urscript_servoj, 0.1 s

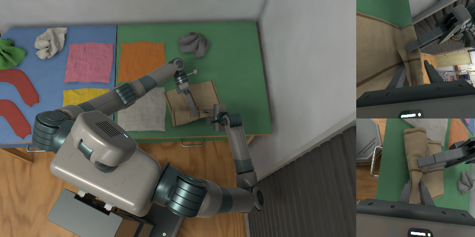R joints 17 36 -35 105 55 -66 -86, 551 -160 856, 25 50 -83, 80 38 47, 26. L joints 42 -4 -34 37 81 -98 -31, 526 -103 865, -58 -69 -43, -42 -20 88, 59. Torso joints 877. Base. Camera -28 -256 2357, 31 14 -94, 42 -91 1
servoj([0.2955, 0.6234, -0.6074, 1.8293, 0.9535, -1.1596, -1.4980]) # right
rq_move(204) # right
servoj([0.7315, -0.0638, -0.5973, 0.6427, 1.4183, -1.7056, -0.5497]) # left
rq_move(138) # left
set_torso([0.877])
set_base([0.000, 0.000, 0.0000])

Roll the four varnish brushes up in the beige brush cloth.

servoj([0.2957, 0.6240, -0.6069, 1.8272, 0.9564, -1.1591, -1.5000]) # right
rq_move(214) # right
servoj([0.7653, -0.0455, -0.5863, 0.6220, 1.4276, -1.7349, -0.5632]) # left
rq_move(139) # left
set_base([0.000, 0.000, -0.0006])
